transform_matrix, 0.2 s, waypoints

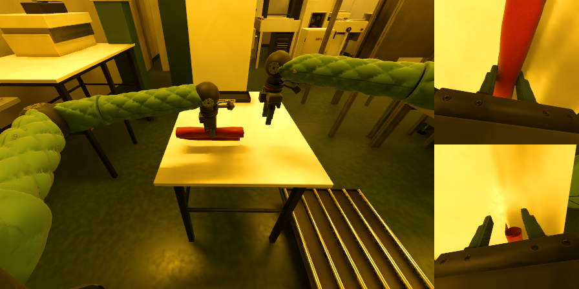R 787 -68 166, 0 0 -100, -98 -19 0, 54. L 742 156 96, 30 -2 -95, -94 -19 -29, 33. Base. Camera 147 18 534, 75 15 -64, 19 -98 0
right matrix: 0.189 -0.982 -0.002 0.787 -0.982 -0.189 0.001 -0.068 -0.001 0.002 -1.000 0.166; gripper: 0.054
left matrix: 0.174 -0.938 0.300 0.742 -0.982 -0.188 -0.018 0.156 0.074 -0.292 -0.954 0.096; gripper: 0.033
base: 0.000 0.000 0.000

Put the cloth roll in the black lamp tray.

right matrix: 0.189 -0.982 -0.002 0.787 -0.982 -0.189 0.001 -0.068 -0.002 0.002 -1.000 0.166
left matrix: 0.174 -0.938 0.301 0.742 -0.982 -0.188 -0.018 0.156 0.073 -0.292 -0.954 0.096; gripper: 0.023
base: 0.008 0.000 0.000
